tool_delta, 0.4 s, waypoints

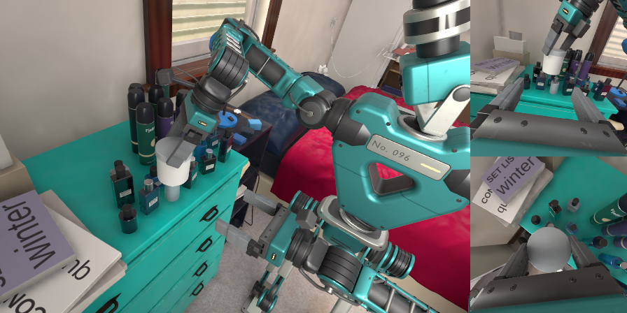R -76 354 459, -44 89 -9, -22 -1 98, 78. L 71 406 348, -83 7 55, 55 1 84, 94. Camera 1385, 10 61 79, 99 -17 0

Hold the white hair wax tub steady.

R464452494507499489486 L482509532506507498500
